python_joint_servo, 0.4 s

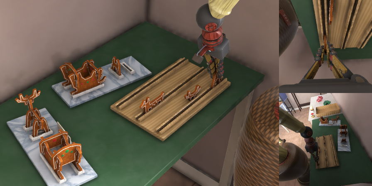R joints -5 -13 52 114 -39 37 131, 373 -77 79, -2 -38 -92, 100 -4 -1, 6. Torso joints 191. Camera -186 1104 997, 47 -62 -63, -78 -63 4
arm.servo_j([-0.081, -0.222, 0.907, 1.992, -0.687, 0.638, 2.290])
arm.gripper.move(0.006)
torso.move(0.191)

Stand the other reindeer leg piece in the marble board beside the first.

arm.servo_j([-0.100, -0.230, 0.855, 1.991, -0.662, 0.668, 2.196])
arm.gripper.move(0.008)
